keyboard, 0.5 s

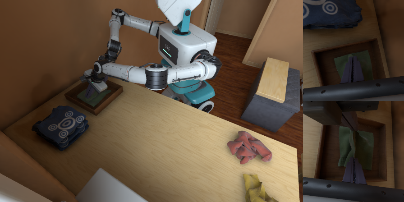R -314 627 774, -41 89 -19, -79 -24 57, 3. L -373 627 668, -54 84 11, -68 -51 52, 3. Base. Camera 690, 0 71 70, 100 0 0

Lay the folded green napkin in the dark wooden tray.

R> d17 f25 s11 z2 L> d17 f24 s10 k1 q1 l2 z3
